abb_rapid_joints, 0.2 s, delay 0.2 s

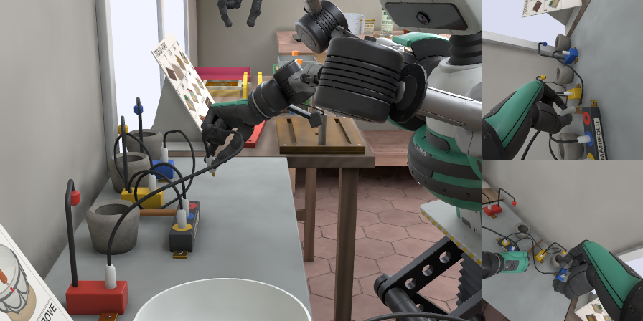R joints 130 65 -62 110 -86 110 -136, 415 -262 1223, 0 0 -100, 100 2 0, 16, tips 15 25 124, 16 68 126, 6 44 74, -10 41 66, -21 39 60. L joints 121 8 -101 106 51 -59 36, 483 -170 974, 59 13 -80, -33 94 -9, 3, tips 18 -34 124, 16 -60 126, 6 -44 65, -10 -42 58, -21 -41 53. Torso joints 188. Base. Camera 615 994 1343, -15 -94 -30, -99 16 -1
T_ROB_R: MoveAbsJ [129.6,64.8,-62.0,110.2,-86.3,109.8,-135.7], vmax, fine, tool0;
T_ROB_R: g_MoveTo 15.6;
T_ROB_R: Set_thumb [15.3,25.3,124.2];
T_ROB_R: Set_index [15.6,68.2,125.5];
T_ROB_R: Set_middle [6.4,43.6,74.4];
T_ROB_R: Set_ring [-9.9,40.6,66.0];
T_ROB_R: Set_little [-21.2,39.4,59.7];
T_ROB_L: MoveAbsJ [120.6,7.6,-100.6,106.2,50.9,-58.7,36.2], vmax, fine, tool0;
T_ROB_L: g_MoveTo 2.6;
T_ROB_L: Set_thumb [18.4,-34.4,124.4];
T_ROB_L: Set_index [15.6,-59.5,125.6];
T_ROB_L: Set_middle [6.5,-44.5,65.2];
T_ROB_L: Set_ring [-10.0,-41.8,58.4];
T_ROB_L: Set_little [-21.4,-41.3,52.9];
Set_torso [188.0];
Set_base [0.0,0.0,0.0];

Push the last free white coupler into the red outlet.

T_ROB_R: g_MoveTo 15.5;
T_ROB_R: Set_thumb [15.4,25.3,124.2];
T_ROB_R: Set_index [14.9,68.4,125.3];
T_ROB_R: Set_middle [6.4,43.6,74.7];
T_ROB_R: Set_ring [-10.0,39.8,65.2];
T_ROB_R: Set_little [-20.9,39.4,59.8];
T_ROB_L: MoveAbsJ [120.3,5.9,-108.1,105.9,37.8,-58.1,32.6], vmax, fine, tool0;
T_ROB_L: g_MoveTo 0.0;
T_ROB_L: Set_thumb [17.4,-40.4,122.5];
T_ROB_L: Set_index [17.1,-53.1,123.6];
T_ROB_L: Set_middle [6.4,-44.5,65.1];
T_ROB_L: Set_ring [-10.4,-41.4,57.9];
T_ROB_L: Set_little [-21.0,-41.3,52.9];
Set_base [0.0,0.1,0.0];
